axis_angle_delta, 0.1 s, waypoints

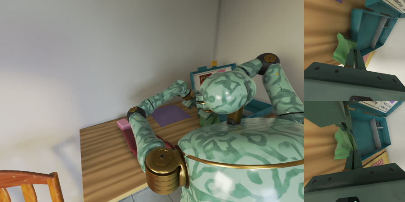R 504 -127 127, 51 -53 -68, 13 -73 67, 3. L 586 -106 126, 2 -67 -74, 12 -74 67, 7. Base. Camera -150 305 544, 91 -14 -40, -18 -98 -8

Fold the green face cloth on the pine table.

right position: 0.1 0.4 -0.9; gripper: 0.0
left position: 0.0 0.4 -0.9; gripper: 0.7
base: 0.0 0.0 0.0
